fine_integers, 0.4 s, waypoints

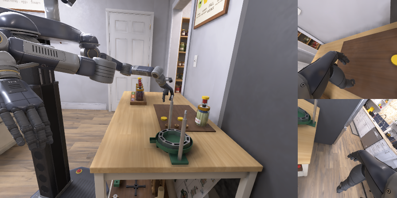R 321 -398 209, 0 0 -100, 96 -30 0, 96, tips 15 -12 123, 21 106 124, 4 106 125, -13 107 122, -28 104 102. L 597 394 106, -1 0 -100, -62 -79 1, 58, tips 15 -10 124, 23 -83 125, 6 -83 125, -10 -40 66, -21 -39 59. Base. Camera 661 -646 406, -19 94 -28, 98 21 5
32085,-39771,20878,25266,18635,39,9600,1497,-1204,12306,2111,10565,12424,395,10633,12532,-1254,10668,12163,-2815,10436,10223,59703,39448,10639,29655,-10245,-88,5844,1464,-973,12446,2339,-8305,12525,643,-8328,12536,-988,-3988,6582,-2132,-3868,5934,0,0,0

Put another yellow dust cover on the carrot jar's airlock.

32097,-39817,20857,25272,18639,43,9600,1492,-1200,12307,2112,10562,12425,393,10631,12533,-1256,10666,12164,-2816,10434,10224,69617,28075,5398,27931,-14309,7,5805,1469,-1066,12447,2336,-8302,12557,639,-8359,12538,-1000,-3985,6500,-2105,-3878,5899,2,-16,3
